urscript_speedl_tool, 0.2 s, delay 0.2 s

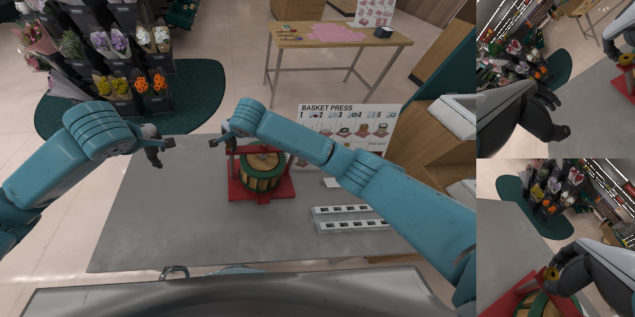R -25 448 398, 0 100 0, -31 0 95, 26, tips 14 25 124, 24 66 125, 6 67 125. L -219 380 296, 0 100 0, 27 0 -96, 42, tips 15 -18 124, 24 -75 125, 6 -76 125. Base. Head -3 53. Camera 696, 0 80 60, 100 0 0

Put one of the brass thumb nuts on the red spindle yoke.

speedl(in_tool([0.000, 0.000, -0.008, 0.00, 0.00, 0.00]), a=5) # right
rq_move(164) # right
set_thumb([-0.001, -0.011, 0.000]) # right
set_index([0.000, 0.010, -0.001]) # right
set_middle([0.000, 0.010, 0.000]) # right
speedl(in_tool([0.000, 0.000, 0.000, 0.00, 0.00, 0.00]), a=5) # left
rq_move(141) # left
set_thumb([0.000, 0.000, 0.000]) # left
set_index([0.000, 0.000, 0.000]) # left
set_middle([0.000, 0.000, 0.000]) # left
set_base([0.000, 0.000, 0.00])
set_head([0.00, 0.00])
